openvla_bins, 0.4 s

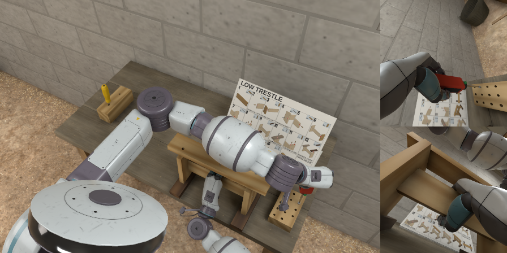R 130 167 1315, 47 -55 69, 5 -76 -65, 22, tips 22 30 149, 31 80 151, 6 65 151. L 407 175 1114, 14 12 98, -99 2 14, 35, tips 21 -26 153, 30 -82 155, 6 -82 154. Base. Camera 1222, -4 -64 -77

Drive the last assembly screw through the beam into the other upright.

128 128 128 128 128 128 17 128 128 128 128 128 128 128 128 128 128 130 130 128 128 128 43 128 128 128 128 128 128 128 128 128 128 128 128
